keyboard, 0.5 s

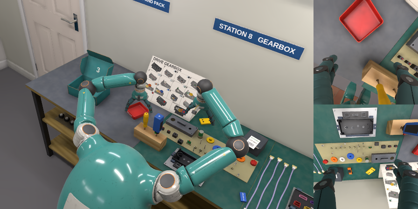R 308 978 1086, 11 97 22, -83 -3 56, 126, tips 0 -76 145, 12 74 147, -12 74 147. L -11 1140 1294, 0 100 1, 100 0 -8, 126, tips 0 75 145, 12 -74 147, -12 -74 147. Base. Camera 1273, 6 64 76, 100 -9 0

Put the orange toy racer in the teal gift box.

B -3 -29 -0.3
